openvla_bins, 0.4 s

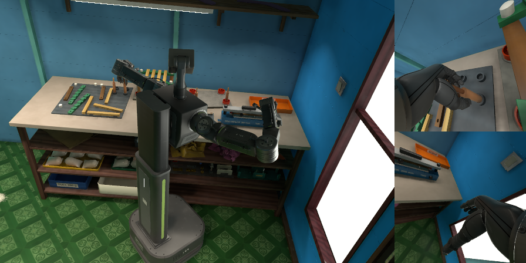R 397 -27 1620, -8 80 59, 78 -32 54, 81, tips 13 -10 103, 18 89 104, 3 90 105, -11 90 102, -24 88 86. L -546 -367 2230, -8 80 59, 61 51 -61, 33, tips 13 -16 105, 17 -61 105, 4 -62 105, -11 -61 102, -23 -63 92. Base. Camera 1184, 8 -80 -59

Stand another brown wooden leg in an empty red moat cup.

128 128 128 128 128 128 255 128 128 128 128 128 128 128 128 128 128 128 128 128 128 128 128 132 131 128 128 128 57 128 123 128 128 133 128 128 133 128 128 134 128 128 133 128 128 128 128
